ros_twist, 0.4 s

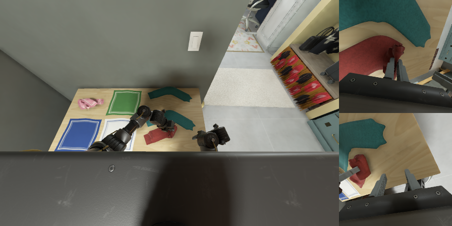R 310 -187 862, 13 32 -94, -34 -87 -35, 50. L 392 -18 833, -3 -43 -90, -20 -88 43, 8. Base. Head 0 62. Camera 114 0 1612, 47 0 -88, 0 -100 0

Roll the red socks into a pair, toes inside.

right_twist: {linear: {x: 0.000, y: 0.000, z: 0.000}, angular: {x: 0.00, y: 0.00, z: 0.00}}
right_gripper: {position: 0.050}
left_twist: {linear: {x: 0.008, y: 0.063, z: -0.025}, angular: {x: -0.55, y: 0.16, z: 0.32}}
left_gripper: {position: 0.007}
cmd_vel: {linear: {x: 0.000, y: 0.000}, angular: {z: 0.000}}
head: {pan: 0.00, tilt: 0.00}
